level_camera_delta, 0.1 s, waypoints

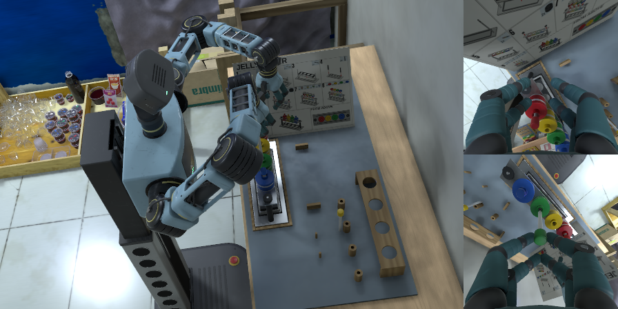R -87 1267 1080, 14 98 16, -76 0 65, 13, tips 18 -15 130, 19 14 131, -19 5 127, -19 -6 128. L -54 1362 1271, 0 100 0, 90 0 -43, 29, tips 19 23 131, 19 -23 131, -19 -22 131, -19 23 131. Base. Camera 1601, -11 79 61, 99 14 0

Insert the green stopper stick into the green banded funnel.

R501504499499499500487t500515494i500476489m500487494r500513494 L500500501499500500501t500501500i500500500m500500500r500499500 B500499500
